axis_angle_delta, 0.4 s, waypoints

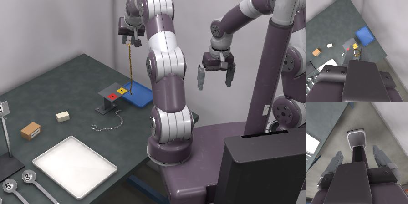R 346 -51 1195, 0 0 -100, 0 -100 0, 94. L 632 206 1235, 53 3 -85, -12 -99 -11, 23. Camera -795 469 2065, 76 -20 -61, -22 -97 4

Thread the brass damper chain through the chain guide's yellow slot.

right position: 0.0 0.0 0.0; rotation: 0.28 -0.96 -0.05 0.1
left position: 2.7 1.4 1.4; rotation: -0.39 -0.48 0.78 3.2; gripper: 0.0
